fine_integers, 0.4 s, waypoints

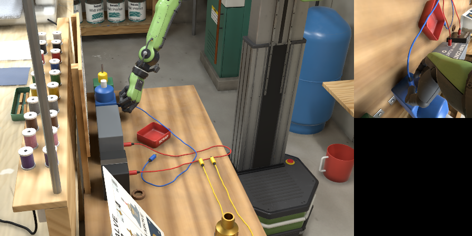R 70 -743 53, -35 -66 -66, 90 -5 -43, 12, tips 18 27 106, 17 66 107, 6 44 74, -10 40 66. Base. Camera 1568 -997 949, -80 26 -53, 30 96 2
6955,-74318,5272,17965,20175,-11798,1238,1773,2742,10627,1740,6601,10736,623,4359,7410,-1012,4029,6610,0,0,0

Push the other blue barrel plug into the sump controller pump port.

7263,-71258,12169,19703,15074,-15607,1253,1763,2738,10627,1718,6581,10725,621,4373,7436,-1014,4028,6620,-2,0,-2
